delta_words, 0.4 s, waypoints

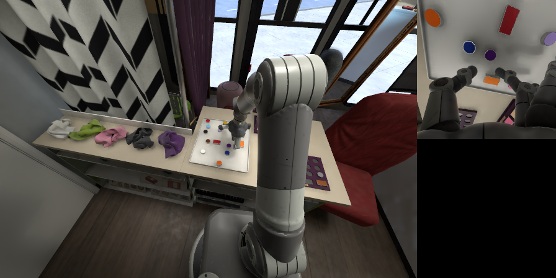R 153 706 540, 0 100 2, -3 -2 100, 39, tips 0 -32 176, 30 124 157, 0 30 178, -30 116 165. Base. Camera 772, 0 78 62, 100 0 0

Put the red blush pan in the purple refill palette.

R left 99 down 6 away 37 cw 12t500500500i500500500m500500500r500505495
